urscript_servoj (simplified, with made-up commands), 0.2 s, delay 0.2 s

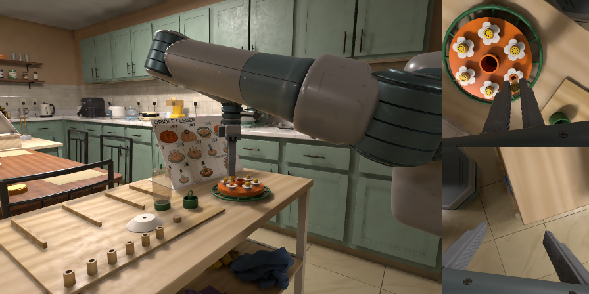R joints 106 60 -93 101 -71 89 -41, 586 -337 1007, 3 23 -97, 99 -11 0, 97. L joints 108 23 -111 93 -74 76 -56, 635 97 915, 0 0 -100, -86 51 0, 15. Torso joints 619. Base. Camera -90 626 1154, 82 -55 -17, -56 -83 0
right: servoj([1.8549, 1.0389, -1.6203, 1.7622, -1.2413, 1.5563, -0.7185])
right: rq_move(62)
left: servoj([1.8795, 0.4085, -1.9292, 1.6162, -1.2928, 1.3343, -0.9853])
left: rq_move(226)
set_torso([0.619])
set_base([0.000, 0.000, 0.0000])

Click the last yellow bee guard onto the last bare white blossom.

left: servoj([1.8716, 0.4021, -1.9298, 1.6110, -1.2997, 1.3261, -0.9827])
left: rq_move(237)
set_base([0.000, 0.000, 0.0002])
